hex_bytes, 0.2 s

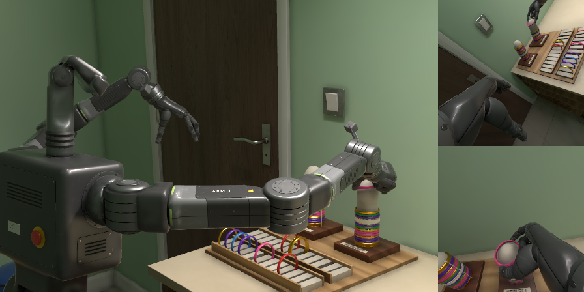R 392 486 1603, -19 71 68, 96 -1 28, 43, tips 15 7 124, 15 84 125, 6 45 63, -10 42 56, -22 42 51. L -145 397 1867, 0 100 0, -99 0 -10, 96, tips 15 12 123, 21 -106 124, 4 -106 125, -13 -107 122, -28 -104 102. Base. Camera 691, -1 22 98, 100 3 0

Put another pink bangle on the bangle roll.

7957F48377F29987EFB64800800800800800800800800800800800800800800800800800800800800800000800800800800800800800800800800800800800800800800800800
